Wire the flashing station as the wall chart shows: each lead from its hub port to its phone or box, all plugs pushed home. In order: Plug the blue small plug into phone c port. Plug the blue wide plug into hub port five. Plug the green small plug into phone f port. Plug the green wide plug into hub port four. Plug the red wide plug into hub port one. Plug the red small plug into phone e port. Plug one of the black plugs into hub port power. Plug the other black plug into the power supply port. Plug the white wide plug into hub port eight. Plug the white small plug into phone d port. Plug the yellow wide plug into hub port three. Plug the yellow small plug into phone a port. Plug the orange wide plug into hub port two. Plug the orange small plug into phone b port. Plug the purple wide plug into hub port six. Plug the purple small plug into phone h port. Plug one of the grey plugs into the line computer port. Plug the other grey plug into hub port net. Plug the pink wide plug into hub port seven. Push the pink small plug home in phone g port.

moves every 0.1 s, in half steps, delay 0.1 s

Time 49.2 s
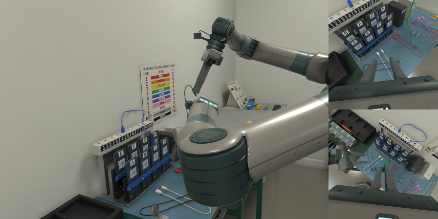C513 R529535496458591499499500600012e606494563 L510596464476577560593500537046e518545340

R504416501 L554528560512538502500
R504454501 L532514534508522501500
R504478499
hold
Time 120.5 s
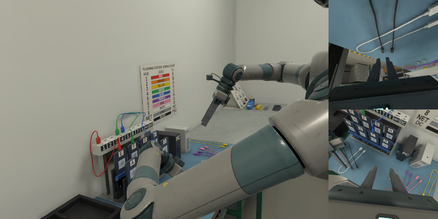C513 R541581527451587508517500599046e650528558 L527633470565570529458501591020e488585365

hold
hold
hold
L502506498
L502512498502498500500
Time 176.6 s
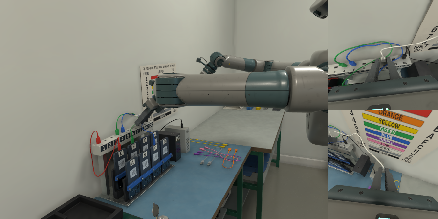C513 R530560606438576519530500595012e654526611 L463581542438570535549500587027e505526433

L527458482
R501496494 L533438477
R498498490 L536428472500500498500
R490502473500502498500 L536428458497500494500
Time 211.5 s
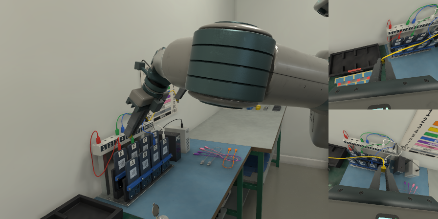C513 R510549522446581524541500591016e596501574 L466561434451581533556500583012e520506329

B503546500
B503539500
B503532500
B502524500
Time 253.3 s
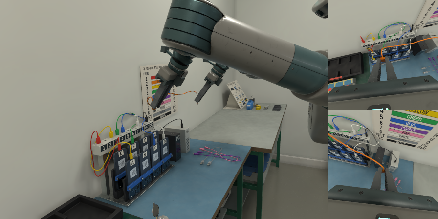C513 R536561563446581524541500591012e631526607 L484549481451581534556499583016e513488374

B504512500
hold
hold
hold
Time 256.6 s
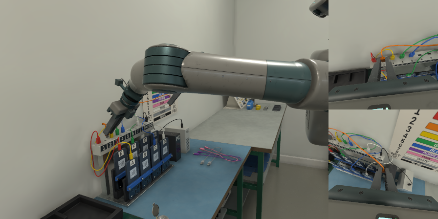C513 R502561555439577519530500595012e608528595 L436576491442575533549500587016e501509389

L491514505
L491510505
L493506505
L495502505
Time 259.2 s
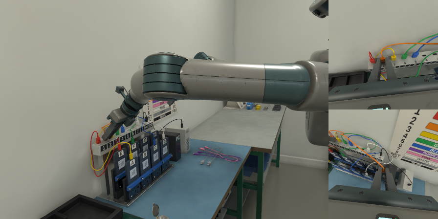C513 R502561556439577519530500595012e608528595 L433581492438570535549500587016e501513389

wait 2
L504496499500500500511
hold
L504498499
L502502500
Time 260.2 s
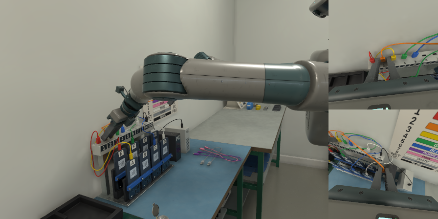C513 R502561555439577519530500595012e608528595 L434581492438571535549500587027e501513389

L532454483
R502498498 L537436476
R499498492 L538424472498500498500
R492504475500502498500 L542426455495500493500
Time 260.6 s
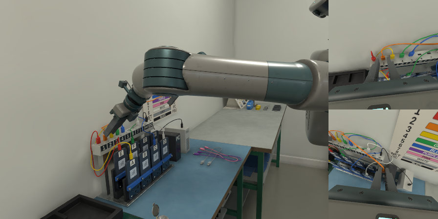C513 R502561555439577519530500595012e608528594 L439573489438570535549500587027e502507383

R480510452499506496500 L544436434492500485500
R465518420499510494500 L552456405488500478500e524460432
R453522394499514494500 L560476379485500472500e529468414
R446526375499516492500 L566490362483500468500
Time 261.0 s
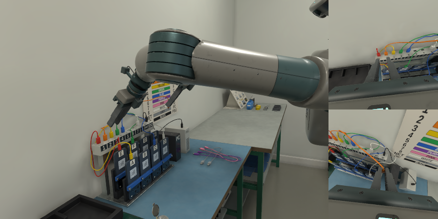C513 R498563546441578521534500594012e596528586 L447563477444577531549500587027e507500371

R443528367497516492500 L571494357481500467500
R443530365497516492500 L573494357481500467500
R443530367497516492500 L575494359481500467500
R445528369497516494500e408510363 L575494359481500467500e538504419
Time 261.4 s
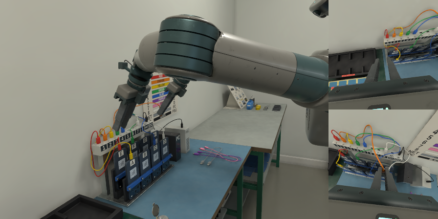C513 R487568523448582525543499590012e577528565 L458562452460589523549500587027e513499354

R445530371497516494500e419514359 L575492359481500467500e539502427
R450536386497514494500 L574492363481500467500
R459544405497512496500 L569492374481500469500
R470554440498508498500 L555494400484500474500
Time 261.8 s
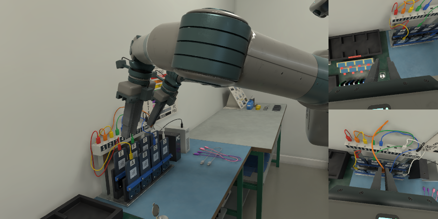C513 R477574502455584529552498586012e565530542 L471561428477597513549500587027e521501340

R481564471 L540494431489500481500
R487568494 L523496464
R492568503 L512498486495500495500
R495554505
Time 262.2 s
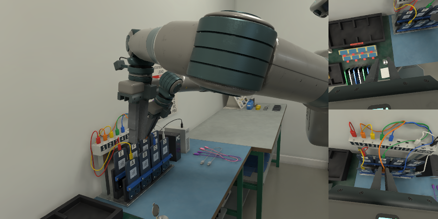C513 R474586496456585529554499584012e563536537 L477560416487599508549499587027e523502336

R498536502
R500518500
hold
R504500501
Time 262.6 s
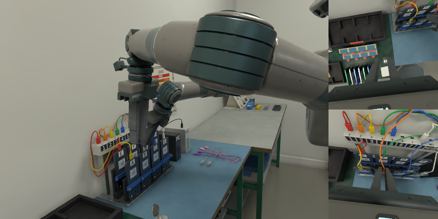C513 R473592496456585529554499584012e563538536 L477560416488599507549500587027e523502336

hold
hold
hold
hold
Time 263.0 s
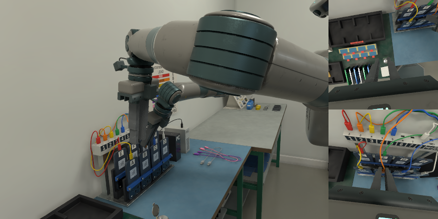C513 R473592496456585529554499584012e563538537 L477560416488599507549500587027e523502336

R505496503
hold
hold
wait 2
R498504502498500500500
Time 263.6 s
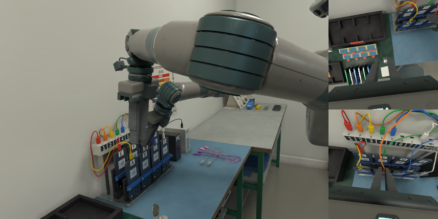C513 R473592497456585529554499584012e564538537 L477560416488599507549500587027e523502336

R494510503
R493514505
R491516507e501518492
R493512507
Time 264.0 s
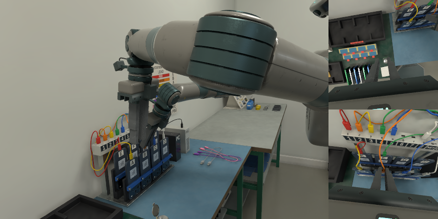C513 R471595497456585528554500584012e564540537 L477560416488599507549500587027e523502336

R495508507
R495504505
R499506504
R499508504
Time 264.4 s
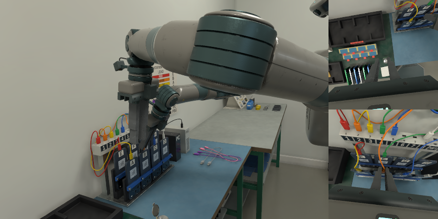C513 R470596498456585528554500584012e564541536 L477560416488599507549500587027e523502336

R499510504
R499514504500500502500
R500518502501500504500 L500498502
R500520502503500506500
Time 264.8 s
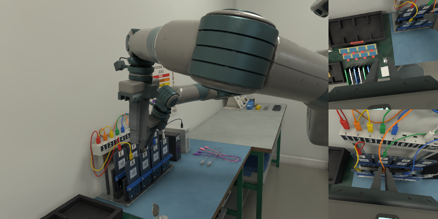C513 R470596498455585528554500584012e564541536 L477560416488599507549500587027e523502336

R502522502503500508500
R503526504503500506500
R503530504503500504500
R501530504
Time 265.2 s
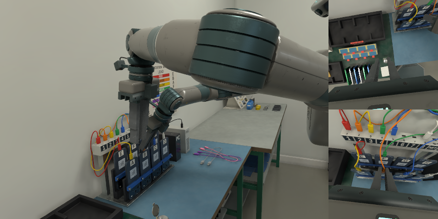C513 R470597498451582530553501585012e564542537 L477560416488599507549500587027e523502336

hold
hold
R502514502
R504508501
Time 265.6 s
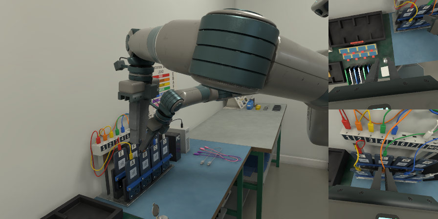C513 R470598498450581531553500585012e564543537 L477560416488599507549500587027e523502336

R504502501
R504498501
R504496501
R504494501
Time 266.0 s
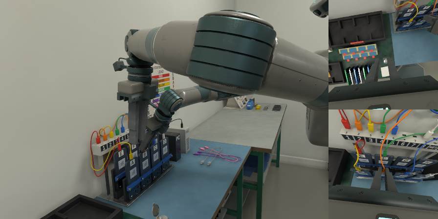C513 R470598498451582531553500585012e564542537 L477560416488599507549500587027e523502336

hold
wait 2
R504496501500500500511
hold
hold
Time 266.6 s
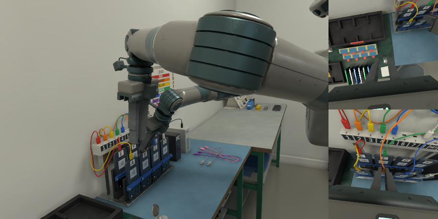C513 R470597498451582530553500585022e564542537 L477560416488599507549500587027e523502336

R506496497
R507488495
R517470491
R524452488
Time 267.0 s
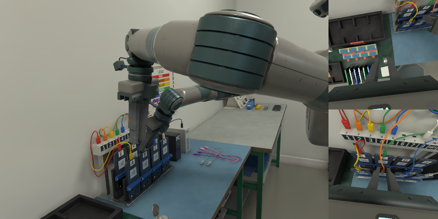C513 R471597497452582530553500585023e564542537 L477560416488599507549500587027e523502336

R530432485
R532418483e496462501
R540408486500500498500e499458506
R552406494497500496500e502456516
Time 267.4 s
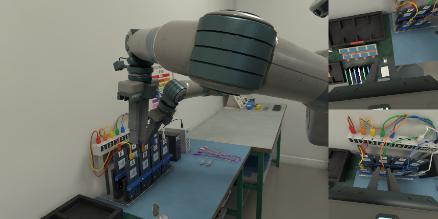C513 R475587495451582530553500585023e564536539 L477560416488599507549500587027e523502336

R573420515495500493500e512464539
R593436536492500487500e527456569
R611456560489498483500e543452593 Le497500505
R619466577489498479500e557438608
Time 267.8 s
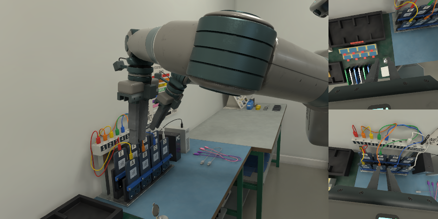C513 R488572497455585527553501585023e568527550 L477560416488599507549500587027e523502336

R624474584486498476500e568448613
R627476587486498476500e578438609
R627476585486498476500e583452604
R627476587486498476500e588466600
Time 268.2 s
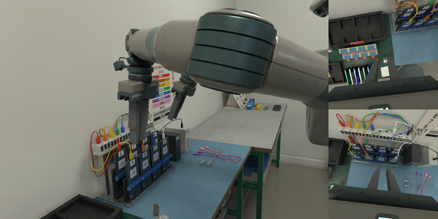C513 R506567509464591521552501586023e577519565 L477560416488599507549500587027e523502336

R627476585486498474500
R627476587486498474500e599468588
R620476582486498476500e599468580
R613478577488498478500e596476570
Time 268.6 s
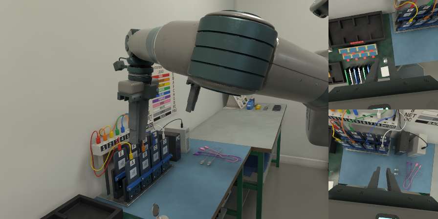C513 R527563524476596513550501587023e594514583 L477560416488599507549500587027e523502336

R590484559491498481500
R563488543494498487500
R536492523 L502498500
R518496511497500496500
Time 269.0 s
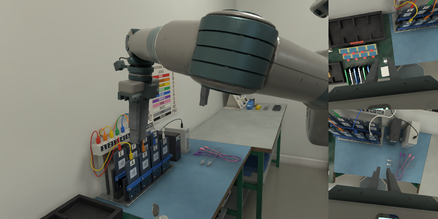C513 R543560535486599507549501587023e608510593 L477560416488599507549500587027e523502336

hold
hold
hold
hold
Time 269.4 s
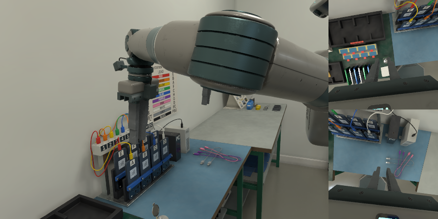C513 R545560537488599506549501587023e610510594 L477560416488599507549500587027e523502336

hold
R502500500
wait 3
B500499500
B496492500
B488480500
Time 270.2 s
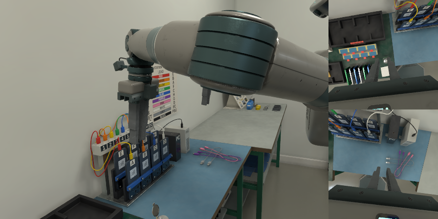C513 R545560537488599506549500587023e611510595 L477561417488599507549500587027e524502337

B481467500
R515496508 B476458499
B474454499
R502500502500500500500 B476456499
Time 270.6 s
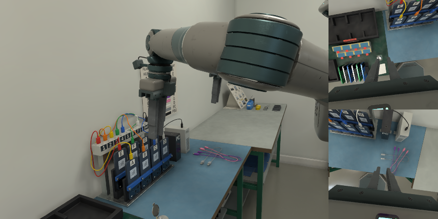C513 R561560547488599506549501587023e623510602 L493560426488599507549500587027e536502344

B480464500
B486476500
B494489500
hold
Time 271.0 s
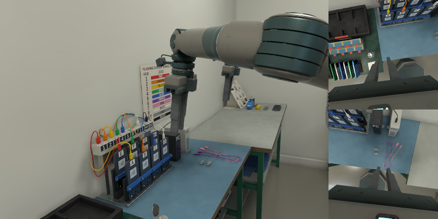C513 R575560556488599506549501587023e638511611 L506559435488599506549501587027e551502354

hold
hold
hold
hold
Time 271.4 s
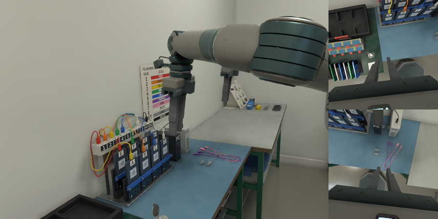C513 R573560555488599507549500587023e638511612 L505561434488599507549500587027e552502354

hold
hold
hold
R506502513500500502523 L506504515500490498503
